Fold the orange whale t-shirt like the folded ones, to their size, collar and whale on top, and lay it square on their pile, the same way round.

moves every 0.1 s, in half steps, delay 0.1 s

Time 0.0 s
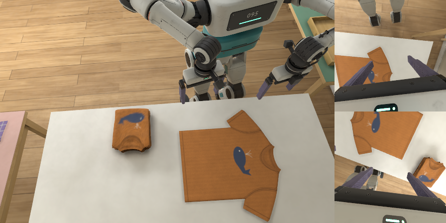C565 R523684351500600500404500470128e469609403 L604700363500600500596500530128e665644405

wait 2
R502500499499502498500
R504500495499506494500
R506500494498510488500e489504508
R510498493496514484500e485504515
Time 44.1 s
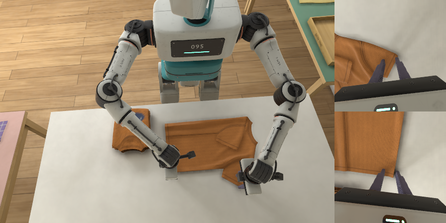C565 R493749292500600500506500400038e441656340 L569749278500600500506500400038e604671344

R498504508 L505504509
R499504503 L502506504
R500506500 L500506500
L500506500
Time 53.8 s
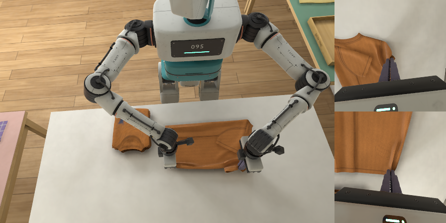C565 R492744298501599483506483402003e431649344 L569733293501599484506484401003e626664354

R500488516486500499500e483482511 L497464549488500499500e536480524
R500490516486500499500e483482511 L499472553488500499500
R500492516486500499500e487484509 L498478551486500499500
R498498517484500500500 L497494549486500499500
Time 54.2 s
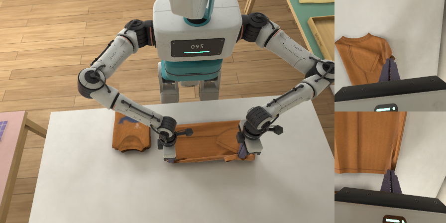C565 R492741301502596473506473404003e428645346 L568725304502596474506474404003e633661360

R499500514484500500500 L498508547486500499500
R499504512486500499500 L497520545486500499500
R499506512487500500500 L498528542487500500500
R499508512487500500500 L499532539488500499500
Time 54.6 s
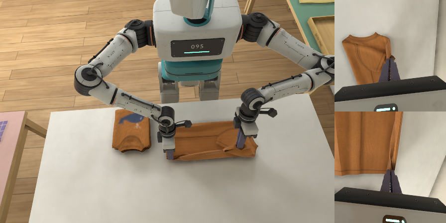C565 R492741304503592462506461408003e426645348 L567727315503593462506462408003e637663364

R500510509487500500500 L498534538488500499500
R499510507488500499500 L498534535488500499500
R500508509490500499500 L498532530490500499500
R499508507490500499500e504506498 L497528529490502499500
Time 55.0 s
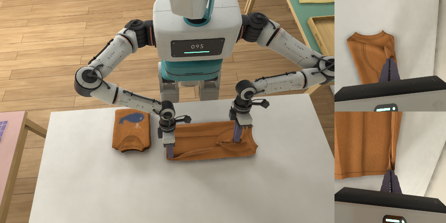C565 R492743306503588452505452412003e425647347 L567735323503588453506453412003e639668366

R499508507491500500500 L496526527493502499500
R499506507493500499500 L499524523493500499500
R498506505493500499500 L500522521493500499500
R498506505493500499500 L501522518494500501500
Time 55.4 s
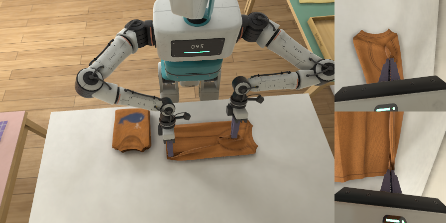C565 R492745308503585447505447415003e425649347 L567740328503586448505448415003e639673367

R500506504 L500520516496500500500
R499506503496500500500 L499516514496500500500
R499506503496500500500 L499514512496500500500e495508498
R500504504496500500500 L499512512497500499500
